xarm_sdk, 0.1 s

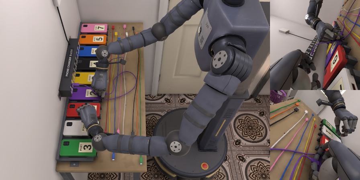R 553 49 18, 7 12 -99, 5 99 13, 0, tips 19 36 105, 19 56 108, 7 45 62, -10 43 56, -22 42 51. L 629 195 82, 65 -42 -64, 2 85 -53, 1, tips 17 -35 106, 18 -58 108, 6 -43 74, -10 -40 66, -21 -39 59. Base. Camera 368 805 1144, 2 -58 -82, -100 -3 0
right.set_servo_cartesian([553.3, 48.8, 18.4, 172.7, 3.9, 176.6])
right.set_gripper_position(0)
right.move_thumb(19.1, 36.4, 105.2)
right.move_index(19.3, 56.2, 107.9)
right.move_middle(6.7, 45.0, 62.4)
right.move_ring(-10.3, 43.2, 56.0)
right.move_little(-22.0, 42.0, 50.8)
left.set_servo_cartesian([629.0, 195.4, 82.2, -140.2, 33.7, -156.7])
left.set_gripper_position(5)
left.move_thumb(17.2, -35.3, 106.2)
left.move_index(18.3, -58.3, 107.8)
left.move_middle(5.8, -43.4, 73.8)
left.move_ring(-10.0, -40.1, 65.8)
left.move_little(-21.4, -38.8, 59.1)
base.move(0.0, 0.0, 0.0)

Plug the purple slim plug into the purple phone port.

right.set_servo_cartesian([562.4, 48.1, 18.5, 172.9, 4.0, 176.1])
right.move_thumb(20.0, 56.7, 93.3)
right.move_index(22.6, 37.6, 95.3)
right.move_ring(-10.5, 43.1, 56.0)
right.move_little(-21.6, 42.0, 50.8)
left.set_servo_cartesian([631.4, 195.4, 80.4, -140.3, 33.6, -156.7])
left.set_gripper_position(4)
left.move_thumb(17.3, -35.4, 106.2)
left.move_index(18.2, -58.0, 107.6)
left.move_middle(5.7, -43.5, 73.9)
left.move_ring(-10.1, -40.2, 65.7)
left.move_little(-21.1, -38.9, 59.2)
